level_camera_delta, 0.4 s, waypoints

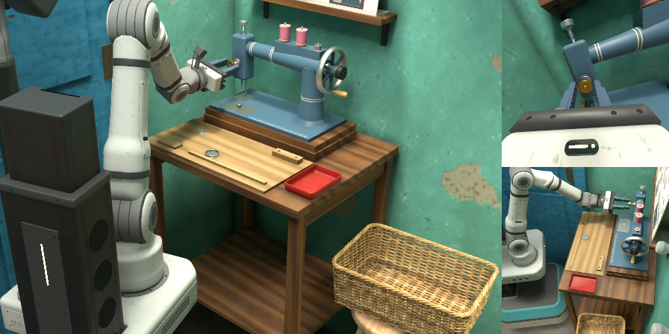R -55 623 1815, 64 0 77, 75 23 -62, 33. Base. Camera 793, 0 46 89, 100 -1 0

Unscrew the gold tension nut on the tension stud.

R500499500500500500467 B500500500
